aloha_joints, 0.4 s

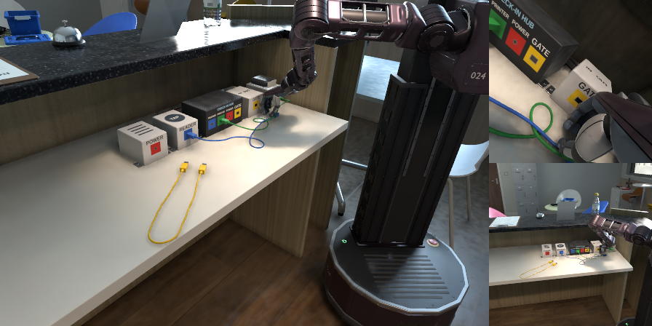R joints 157 83 69 112 -20 -51 -114, -164 -536 767, -2 -9 -100, -59 -80 8, 14, tips 13 29 103, 18 54 105, 3 56 105, -11 56 102, -23 57 92. Torso joints 600. Base. Camera 1020 -667 1257, -86 4 -51, 2 100 4
[2.740, 1.446, 1.209, 1.946, -0.350, -0.892, -1.990, 0.17, 0.013, 0.029, 0.103, 0.018, 0.054, 0.105, 0.003, 0.056, 0.105, -0.011, 0.056, 0.102, -0.023, 0.057, 0.092, 0.600, 0.000, 0.000, 0.000]

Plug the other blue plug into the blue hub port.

[2.735, 1.455, 1.194, 1.951, -0.417, -0.893, -1.938, 0.34, 0.012, 0.018, 0.105, 0.018, 0.059, 0.105, 0.003, 0.058, 0.105, -0.011, 0.059, 0.102, -0.023, 0.061, 0.092, 0.600, 0.000, 0.000, 0.000]
